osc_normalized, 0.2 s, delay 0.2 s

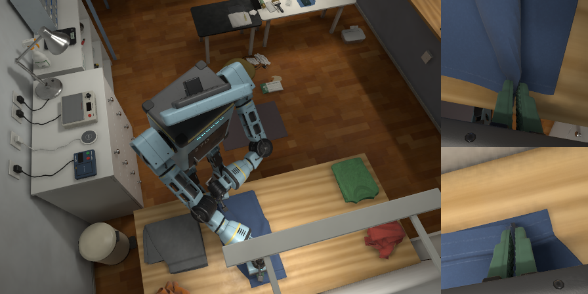R 679 -241 827, 43 -25 -87, -51 -86 -1, 5. L 264 -124 844, 0 1 -100, -51 -86 -1, 6. Base. Camera 589 -416 2414, -31 30 -90, 70 71 -1

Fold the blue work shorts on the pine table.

[-0.001, -0.012, -0.035, 0.000, 0.000, 0.000, 0.97, -0.024, -0.049, -0.081, -0.002, -0.011, 0.001, 0.87, 0.000, 0.000, 0.000]
